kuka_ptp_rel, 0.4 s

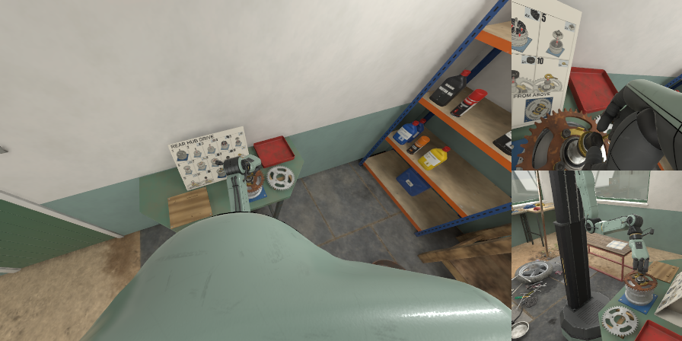R joints 4 4 107 -23 -82 38, 582 -100 196, 0 0 -100, 72 -70 0, 14, tips 22 33 129, 23 80 131, 8 52 89, -13 49 79. Torso joints 826. Base. Head -14 58. Camera 97 -17 993, 52 -13 -84, -24 -97 0

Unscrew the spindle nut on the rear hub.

PTP_REL {A1 -5.66, A2 7.92, A3 -10.07, A4 -12.81, A5 -17.69, A6 32.14}
GRIP(13.7)
